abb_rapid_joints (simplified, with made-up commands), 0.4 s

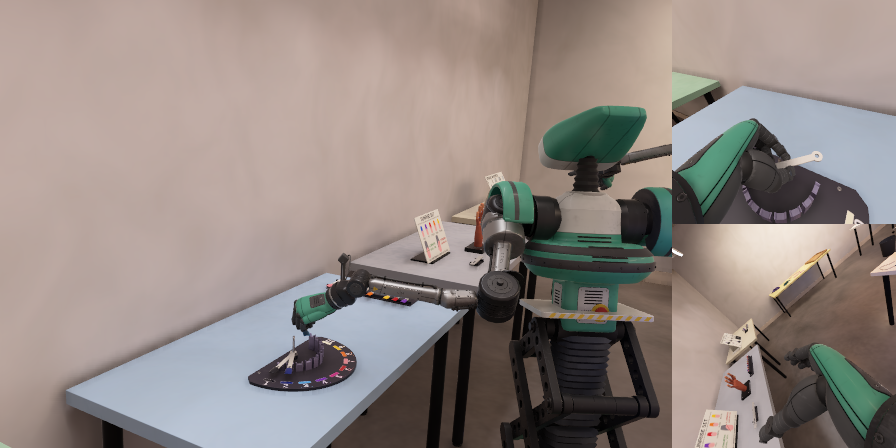R joints 10 137 33 141 -112 66 5, 478 -175 474, 85 40 -34, 38 -92 -12, 96, tips 15 -12 123, 21 106 124, 4 106 125, -13 107 122, -28 104 102. L joints -50 7 85 97 68 -42 35, -41 745 103, 54 17 -82, 23 -97 -5, 1, tips 15 -35 124, 16 -57 126, 7 -44 70, -9 -40 62, -21 -39 56. Torso joints 221. Base. Camera -1498 676 677, 98 0 -20, 0 -100 4
T_ROB_R: MoveAbsJ [10.2,136.7,32.9,141.1,-112.0,65.7,5.2], v10, fine, tool0;
T_ROB_R: g_MoveTo 96.0;
T_ROB_R: Set_thumb [15.0,-12.0,123.1];
T_ROB_R: Set_index [21.1,105.6,124.2];
T_ROB_R: Set_middle [4.0,106.3,125.3];
T_ROB_R: Set_ring [-12.5,106.7,121.6];
T_ROB_R: Set_little [-28.1,104.4,102.2];
T_ROB_L: MoveAbsJ [-50.5,6.5,85.2,97.4,68.4,-42.4,35.0], v10, fine, tool0;
T_ROB_L: g_MoveTo 0.8;
T_ROB_L: Set_thumb [15.2,-34.7,124.5];
T_ROB_L: Set_index [15.8,-57.1,125.9];
T_ROB_L: Set_middle [6.7,-44.0,69.5];
T_ROB_L: Set_ring [-9.5,-40.2,61.9];
T_ROB_L: Set_little [-21.5,-39.3,56.4];
Set_torso [220.9];
Set_base [0.0,0.0,0.0];

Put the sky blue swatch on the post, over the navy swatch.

T_ROB_L: MoveAbsJ [-49.3,6.5,88.6,88.8,72.9,-42.0,27.1], v200, fine, tool0;
T_ROB_L: g_MoveTo 0.0;
T_ROB_L: Set_thumb [15.4,-38.7,123.5];
T_ROB_L: Set_index [16.2,-52.8,124.6];
T_ROB_L: Set_middle [6.6,-43.9,69.4];
T_ROB_L: Set_ring [-9.5,-40.3,61.7];
T_ROB_L: Set_little [-21.3,-39.3,56.4];
